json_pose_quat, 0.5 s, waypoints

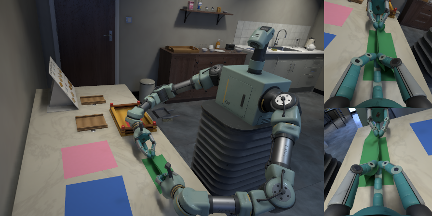R 509 -46 46, -7 92 -38, 74 -21 -64, 0, tips 0 -9 148, 5 4 148, -6 5 149. L 513 111 46, -11 -92 -39, -75 -18 64, 1, tips 0 4 148, 7 -8 148, -8 -7 148. Base. Camera 866 716 693, -42 -80 -43, -90 42 9
{"right": {"position": [0.509, -0.046, 0.046], "rotation": [0.518, -0.754, -0.352, -0.198], "gripper": 0.000, "thumb": [0.000, -0.009, 0.148], "index": [0.005, 0.004, 0.148], "middle": [-0.006, 0.005, 0.149]}, "left": {"position": [0.513, 0.111, 0.046], "rotation": [0.522, 0.745, -0.370, 0.186], "gripper": 0.001, "thumb": [0.000, 0.004, 0.148], "index": [0.007, -0.008, 0.148], "middle": [-0.008, -0.007, 0.148]}, "base": [0.000, 0.000, 0.000]}

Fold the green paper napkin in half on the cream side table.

{"right": {"position": [0.511, -0.046, 0.042], "rotation": [0.515, -0.765, -0.339, -0.186], "thumb": [0.000, 0.000, 0.143], "index": [-0.005, -0.003, 0.142], "middle": [0.005, -0.003, 0.142]}, "left": {"position": [0.515, 0.111, 0.043], "rotation": [0.518, 0.758, -0.356, 0.175], "gripper": 0.000, "thumb": [0.000, -0.006, 0.144], "index": [-0.002, 0.001, 0.142], "middle": [0.001, 0.001, 0.143]}}
